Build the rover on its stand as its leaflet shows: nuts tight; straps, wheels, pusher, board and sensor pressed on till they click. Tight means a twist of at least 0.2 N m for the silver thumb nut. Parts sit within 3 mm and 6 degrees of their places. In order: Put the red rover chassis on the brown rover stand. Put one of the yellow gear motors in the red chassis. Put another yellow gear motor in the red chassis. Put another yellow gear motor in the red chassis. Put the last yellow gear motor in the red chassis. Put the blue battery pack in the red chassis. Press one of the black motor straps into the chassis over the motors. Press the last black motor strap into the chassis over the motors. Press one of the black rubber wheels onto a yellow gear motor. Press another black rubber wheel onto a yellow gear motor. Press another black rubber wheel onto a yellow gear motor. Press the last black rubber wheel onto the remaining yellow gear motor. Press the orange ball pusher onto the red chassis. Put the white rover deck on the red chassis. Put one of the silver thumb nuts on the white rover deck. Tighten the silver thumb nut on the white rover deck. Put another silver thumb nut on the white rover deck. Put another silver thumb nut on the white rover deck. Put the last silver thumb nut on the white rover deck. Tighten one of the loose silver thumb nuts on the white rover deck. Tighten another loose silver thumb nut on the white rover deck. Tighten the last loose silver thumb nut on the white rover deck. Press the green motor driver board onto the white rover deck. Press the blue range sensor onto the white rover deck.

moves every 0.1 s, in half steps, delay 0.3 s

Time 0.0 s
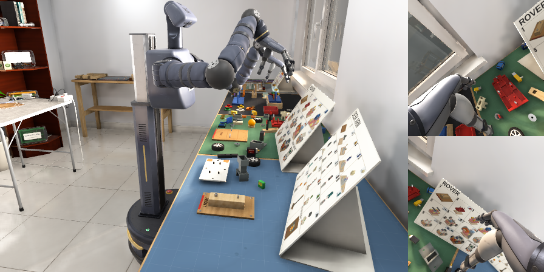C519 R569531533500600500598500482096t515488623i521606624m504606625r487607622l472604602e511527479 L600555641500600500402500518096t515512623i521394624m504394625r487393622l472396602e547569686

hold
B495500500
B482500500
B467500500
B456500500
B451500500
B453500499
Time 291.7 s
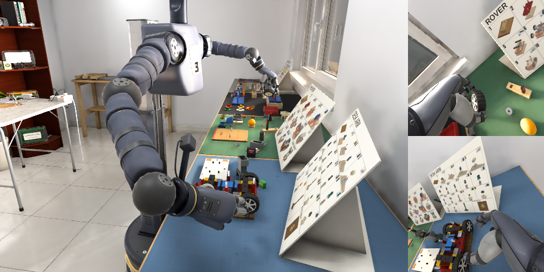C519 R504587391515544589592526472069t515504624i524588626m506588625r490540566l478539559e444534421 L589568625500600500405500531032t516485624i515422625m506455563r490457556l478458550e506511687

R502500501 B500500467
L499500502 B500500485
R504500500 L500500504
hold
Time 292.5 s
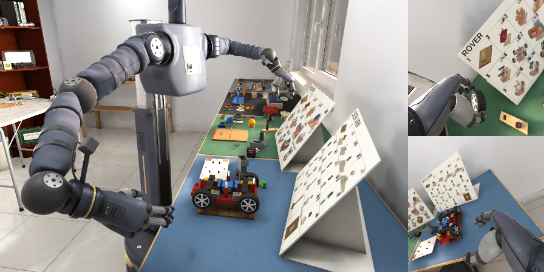C519 R470587386532544584585526454069t515504624i524588626m506588625r490540566l478539559e417534427 L600568598500600500413500549032t516485624i515422625m506455563r490457556l478458550e532511675

hold
hold
hold
hold
L490492478498498503500
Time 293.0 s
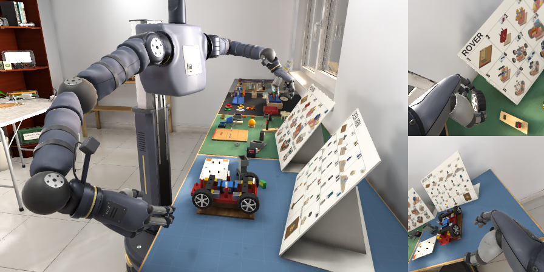C519 R470587386532544584585526454069t515504624i524588626m506588625r490540566l478539559e417534427 L600568598500600500413500549032t516485624i515422625m506455563r490457556l478458550e531511675

L480484452496496507500
L471490428495494511500
L463500411494490513500
L461506403493490515500
L461506403493490515500
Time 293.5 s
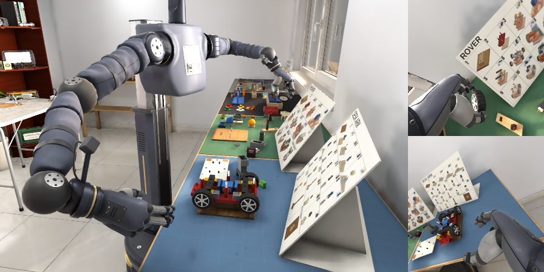C519 R470587386532544584585526454069t515504624i524588626m506588625r490540566l478539559e417534427 L598567593498600499412499548032t516485624i515422625m506455563r490457556l478458550e535510674

L458506404491490515500
L458506404491490515500
L458506404492490514500e581494425
L458506404492490514500e577494420
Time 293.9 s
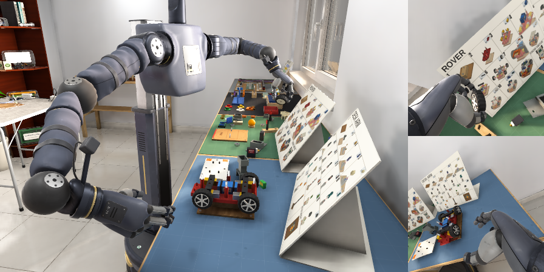C519 R470587386532544584585526454069t515504624i524588626m506588625r490540566l478539559e417534427 L588567570486599493409490541032t516485624i515422625m506455563r490457556l478458550e556509661

L457506406491490515500e568500413
L453506408489490514500e559504412
L450506409489490514500e551506405
L449506410489490514500
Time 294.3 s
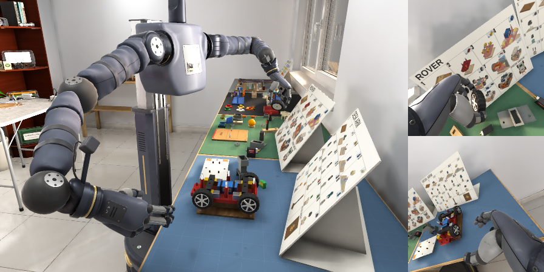C519 R470587386532544584585526454069t515504624i524588626m506588625r490540566l478539559e418534427 L579569552478596486408484536032t516485624i515422625m506455563r490457556l478458550e569509648

L447506411490490513500
L446506413488490512500
L443506413487490513500e523522406
L442508415487490513500e515524403
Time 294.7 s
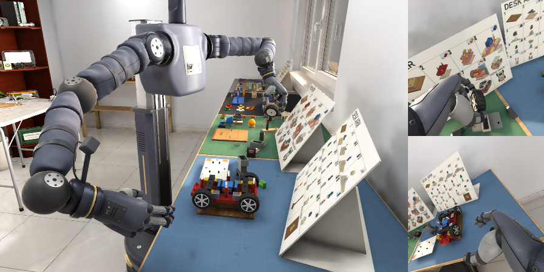C519 R470587386532544584585526454069t515504624i524588626m506588625r490540566l478539559e417534427 L568570531468592476408476530031t516485624i515422625m506455563r490457556l478458550e581510628

L438508417487490513500e507528404
L435506418487490513500e500532404
L433506421487490513500e494532407
L432508423487490513500e487536410
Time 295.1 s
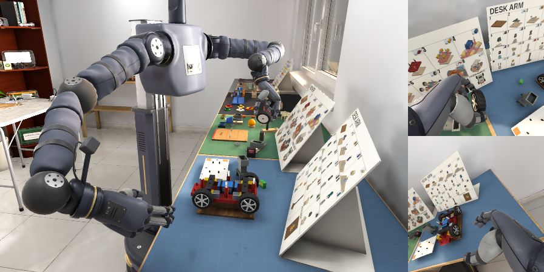C519 R470587386532544584585526454069t515504624i524588626m506588625r490540566l478539559e417534427 L555571511462586466408470525031t516485624i515422625m506455563r490457556l478458550e586515606

L431508425485490512500e479540412
L428506426487488511500e473540411
L427506427487488511500e466540414
L426508426485490512500e458550420
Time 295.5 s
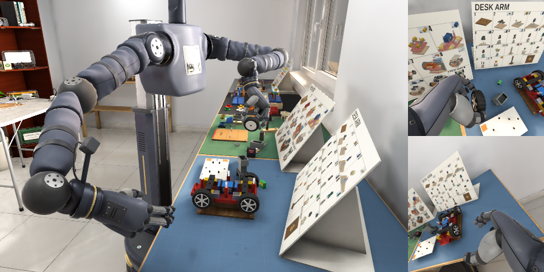C519 R470587386532544584585526454069t515504624i524588626m506588625r490540566l478539559e417534427 L539573491456577454410461521031t516485624i515422625m506455563r490457556l478458550e584525581

L427510427485490512500e447570430
L429514428485490509500e433586438
L436526432486490508500e427590451
L442542441488490509500e424590467
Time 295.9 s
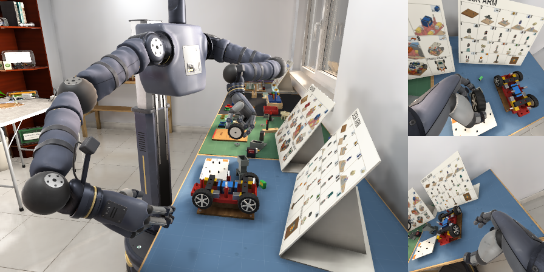C519 R470587386532544584585526454069t515504624i524588626m506588625r490540566l478539559e417534427 L524574476454569444412456518031t516485624i515422625m506455563r490457556l478458550e577532567

L458560453489492507500e426590490
L472572466492496505500e436578505
L482576475494498501500e447560510
L488574478494498501500e448554513
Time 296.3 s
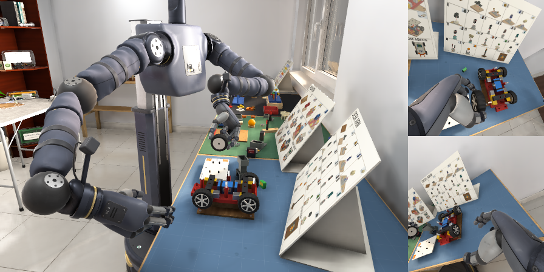C519 R470587386532544584585526454069t515504624i524588626m506588625r490540566l478539559e417534427 L510580461454560435414452516031t516485624i515422625m506455563r490457556l478458550e562551555

L491564476497498501500e455540505
L493548477e468520495
L498526485e485506493
L500510496e497500498
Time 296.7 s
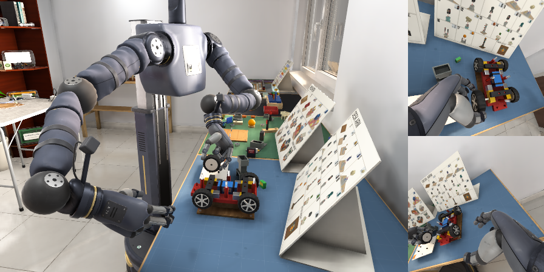C519 R470587386532544584585526454069t515504624i524588626m506588625r490540566l478539559e417534427 L505595454454556431415450516031t516485624i515422625m506455563r490457556l478458550e549565557

hold
Lt501465490
hold
hold
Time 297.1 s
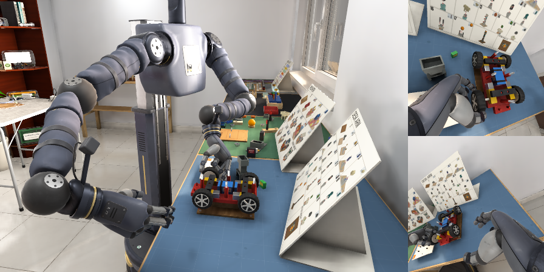C519 R470587385532544584585526454069t515504624i524588626m506588625r490540566l478539559e417534427 L504602450455556430415450516031t516485624i515422625m506455563r490457556l478458550e545568556

hold
hold
hold
L499498494502498501500t504465491
